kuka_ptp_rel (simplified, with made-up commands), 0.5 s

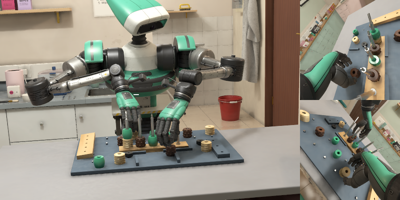R joints 75 50 -69 138 46 -85 61, 415 -61 64, 0 -1 -100, 94 34 -1, 45, tips 15 17 124, 21 77 125, 4 77 126, -12 78 122, -28 80 110. L joints 94 31 -81 77 86 -58 -5, 633 48 69, -2 1 -100, -64 76 2, 46, tips 15 -17 124, 21 -77 125, 4 -77 126, -13 -78 122, -28 -80 109. Torso joints 188. Base. Camera 1998 -119 490, -98 8 -20, 9 99 -5

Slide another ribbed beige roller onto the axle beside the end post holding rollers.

R: PTP_REL {A1 0.00, A2 -0.02, A3 -0.01, A4 -0.07, A5 0.01, A6 0.03, A7 -0.03}
R: GRIP(45.8)
L: PTP_REL {A1 -0.47, A2 0.02, A3 -0.07, A4 -0.09, A5 -0.22, A6 0.39, A7 -0.15}
L: GRIP(45.7)
